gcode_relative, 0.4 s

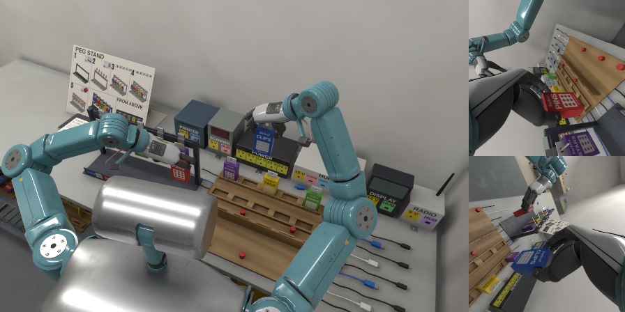R 546 -114 366, 40 5 -92, 3 100 6, 48, tips 15 16 124, 21 78 125, 4 78 125. L 460 115 247, 56 -11 -82, 5 99 -10, 48, tips 15 -15 124, 21 -77 126, 4 -79 125. Base. Camera -153 -214 948, 69 18 -70, 30 -95 5

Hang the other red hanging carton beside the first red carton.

T1 G91 G1 X0.0 Y0.0 Z0.0 A0.0 B0.0 C0.0 S32.9
T2 G91 G1 X0.0 Y0.0 Z0.0 A0.0 B0.0 C0.0 S33.1
M100 (base) -21.9 109.2 4.3
